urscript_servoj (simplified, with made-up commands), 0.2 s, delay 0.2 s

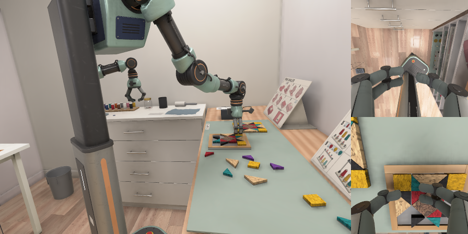R joints 25 1 54 0 -78 140, 536 -242 41, 0 0 -100, -77 -64 0, 31, tips 0 -24 129, 12 25 130, -12 25 130. L joints -24 39 134 36 -100 152, 288 316 210, 0 0 -100, 58 -81 1, 22, tips 0 20 130, 12 -19 131, -12 -19 130. Torso joints 919. Base. Camera -330 -791 390, 62 75 -24, 75 -66 -8
right: servoj([0.4295, 0.0095, 0.9364, 0.0076, -1.3648, 2.4367])
right: rq_move(191)
right: set_thumb([0.000, -0.024, 0.129])
right: set_index([0.012, 0.025, 0.130])
right: set_middle([-0.012, 0.025, 0.130])
left: servoj([-0.4261, 0.6812, 2.3336, 0.6238, -1.7535, 2.6483])
left: rq_move(211)
left: set_thumb([0.000, 0.020, 0.130])
left: set_index([0.012, -0.019, 0.131])
left: set_middle([-0.012, -0.019, 0.130])
set_torso([0.919])
set_base([0.000, 0.000, 0.0000])

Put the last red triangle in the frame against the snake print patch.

right: servoj([0.1144, 0.0152, 1.3713, 0.0119, -1.4836, 2.2174])
right: rq_move(195)
right: set_thumb([0.000, -0.026, 0.129])
right: set_index([0.012, 0.023, 0.130])
right: set_middle([-0.012, 0.023, 0.130])
left: servoj([-0.4240, 0.6794, 2.3318, 0.6231, -1.7550, 2.6462])
left: set_index([0.012, -0.018, 0.131])
left: set_middle([-0.012, -0.018, 0.130])
set_base([0.000, 0.000, -0.0001])
